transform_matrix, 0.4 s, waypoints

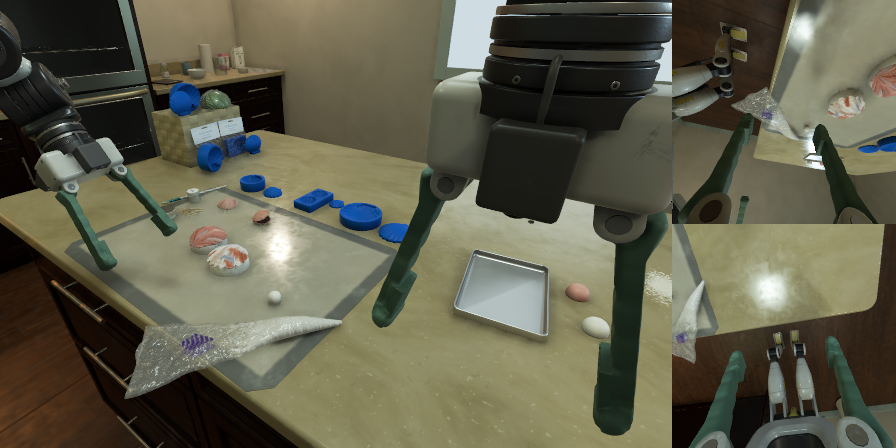R 432 -35 1154, 0 0 -100, 0 -100 0, 124. L 459 472 1040, 8 -57 -82, 99 14 0, 94. Camera 238 -50 1340, 72 49 -49, 56 -83 0
right matrix: 1.000 0.000 0.000 0.432 0.000 -1.000 -0.001 -0.035 0.000 0.001 -1.000 1.154; gripper: 0.124
left matrix: -0.115 0.991 0.075 0.459 0.812 0.137 -0.567 0.472 -0.572 -0.004 -0.821 1.040; gripper: 0.094

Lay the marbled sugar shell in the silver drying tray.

right matrix: 1.000 0.000 0.000 0.432 0.000 -1.000 -0.001 -0.036 0.000 0.001 -1.000 1.155
left matrix: -0.115 0.990 0.077 0.606 0.813 0.138 -0.566 0.453 -0.571 -0.002 -0.821 1.001
